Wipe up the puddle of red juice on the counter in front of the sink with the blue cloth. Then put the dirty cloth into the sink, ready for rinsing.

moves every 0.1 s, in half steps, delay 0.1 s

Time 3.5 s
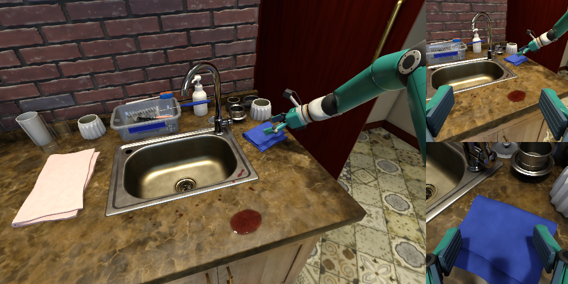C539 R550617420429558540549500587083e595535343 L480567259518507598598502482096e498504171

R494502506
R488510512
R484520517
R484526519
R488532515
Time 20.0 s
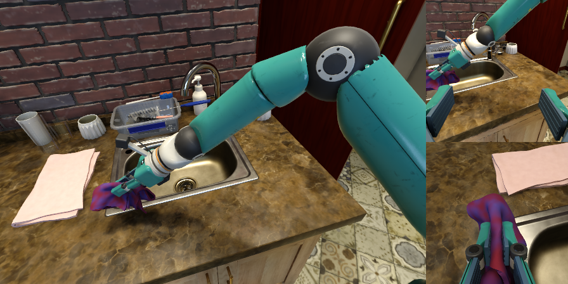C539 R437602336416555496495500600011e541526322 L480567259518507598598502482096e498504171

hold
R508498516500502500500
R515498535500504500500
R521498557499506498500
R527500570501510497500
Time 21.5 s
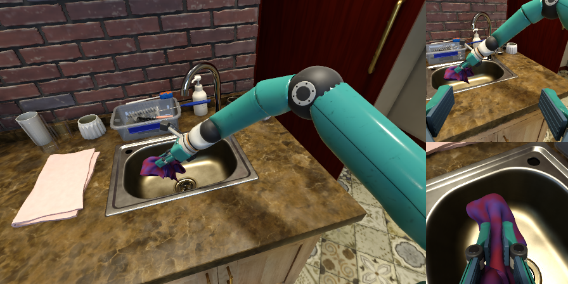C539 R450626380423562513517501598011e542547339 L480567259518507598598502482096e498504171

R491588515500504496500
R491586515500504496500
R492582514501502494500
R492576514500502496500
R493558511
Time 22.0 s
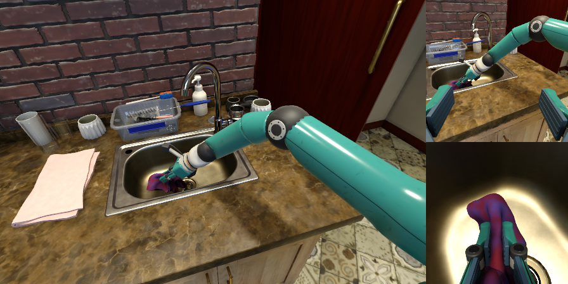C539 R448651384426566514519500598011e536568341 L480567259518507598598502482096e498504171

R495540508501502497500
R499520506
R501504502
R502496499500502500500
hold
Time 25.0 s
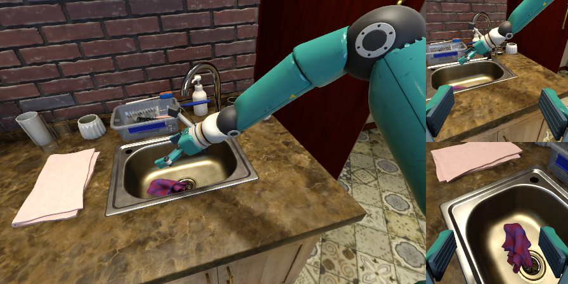C539 R462596362418554518522500598094e559518326 L480567259518507598598502482096e498504171

R514464461499498503500
R508482479
hold
hold
R500496500
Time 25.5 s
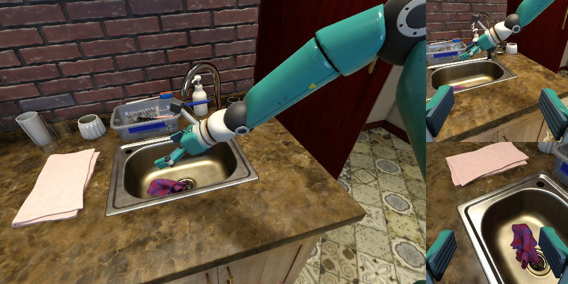C539 R464592357417553518521500598094e562515323 L480567259518507598598502482096e498504171

hold
hold
hold
hold
hold
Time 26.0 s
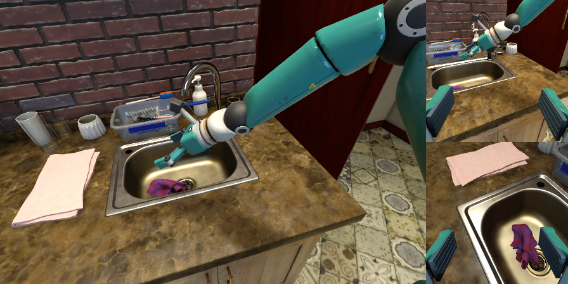C539 R464591357417553518521500598094e562514323 L480567259518507598598502482096e498504171

hold
hold
hold
hold
hold
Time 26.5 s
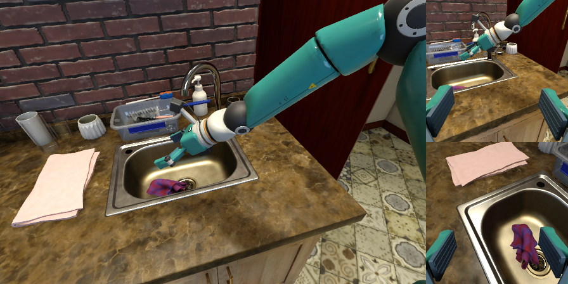C539 R464591357417553518521500598094e562515323 L480567259518507598598502482096e498504171

hold
hold
hold
hold
hold
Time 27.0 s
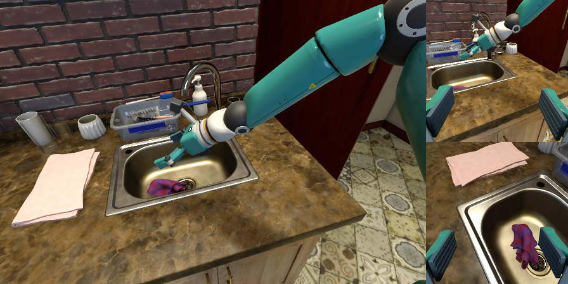C539 R464591357417553518521500598094e562515323 L480567259518507598598502482096e498504171

done
